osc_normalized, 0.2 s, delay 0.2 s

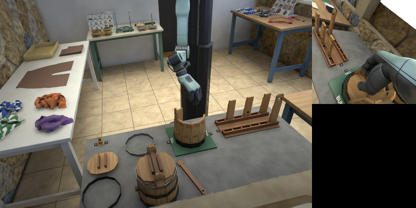R 442 267 225, 0 0 -100, 28 96 0, 28, tips 19 33 148, 30 80 150, 8 80 150, -13 48 80. Base. Camera 1407 756 935, -65 -52 -56, -58 81 -8

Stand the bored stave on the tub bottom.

[-0.210, 0.219, 0.013, -0.015, -0.003, -0.092, 0.51, 0.000, 0.000, 0.000, 0.000, 0.000, 0.000, 0.000, 0.000, 0.000, 0.000, 0.000, 0.000, 0.000, 0.000, 0.000]
